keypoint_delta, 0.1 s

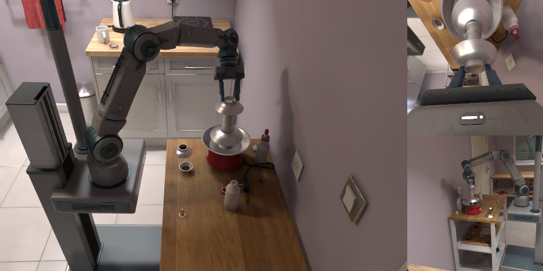R 126 653 1044, 9 81 -58, 99 0 15, 48. Base. Camera 975, 2 63 78, 100 -4 0

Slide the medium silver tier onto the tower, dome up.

R500508500510500502490500499 B500500500
